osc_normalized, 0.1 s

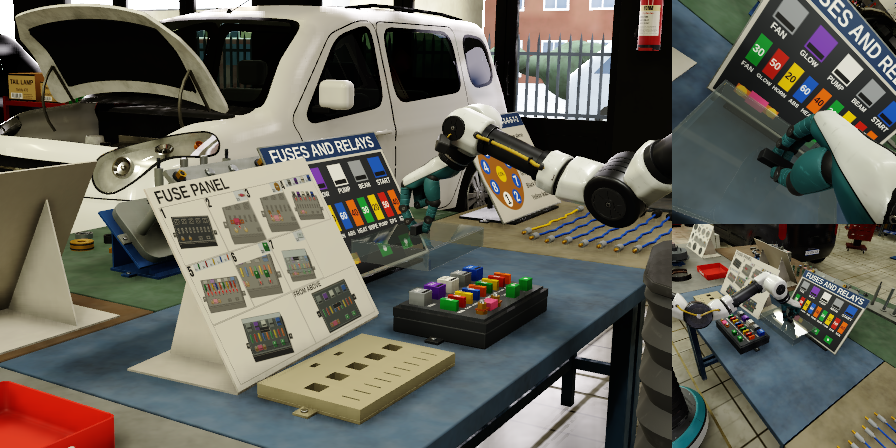R 596 -509 123, 1 0 -100, 98 -20 1, 8, tips 15 35 125, 24 58 125, 8 58 126, -10 41 58, -21 40 53. Base. Camera 104 1147 457, 37 -91 -19, -93 -37 1

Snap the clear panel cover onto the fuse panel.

[-0.087, 0.101, 0.008, 0.000, 0.000, 0.000, 1.00, 0.000, 0.000, 0.000, 0.000, 0.000, 0.000, 0.000, 0.000, 0.000, 0.000, 0.000, 0.000, 0.000, 0.000, 0.000, 0.000, 0.000, 0.000]
